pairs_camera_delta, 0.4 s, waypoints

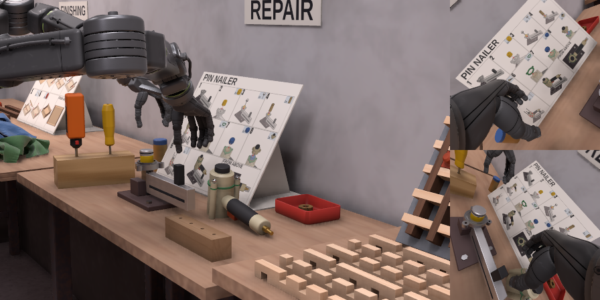R -78 -11 1527, 0 98 19, 49 -17 86, 52, tips 12 7 105, 18 71 106, 3 71 105, -11 72 102, -23 73 91. L -176 -67 1786, 0 98 18, -96 6 -29, 52, tips 12 -7 105, 18 -71 106, 3 -72 105, -11 -72 102, -23 -73 91. Base. Camera 422, 0 -98 -19

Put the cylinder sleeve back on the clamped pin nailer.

R: position x=+0 y=+0 z=+0 grip=+1 thumb thumb_x=+0 thumb_y=+0 thumb_z=+0 index index_x=+0 index_y=+0 index_z=+0 middle middle_x=+0 middle_y=+0 middle_z=+0 ring ring_x=+0 ring_y=+0 ring_z=+0 little little_x=+0 little_y=+0 little_z=+0 | L: position x=+1 y=+2 z=+164 rotation rx=+0.8 ry=-11.5 rz=-1.8 grip=+1 thumb thumb_x=+0 thumb_y=+0 thumb_z=+0 index index_x=+0 index_y=+0 index_z=+0 middle middle_x=+0 middle_y=+0 middle_z=+0 ring ring_x=+0 ring_y=+0 ring_z=+0 little little_x=+0 little_y=+0 little_z=+0
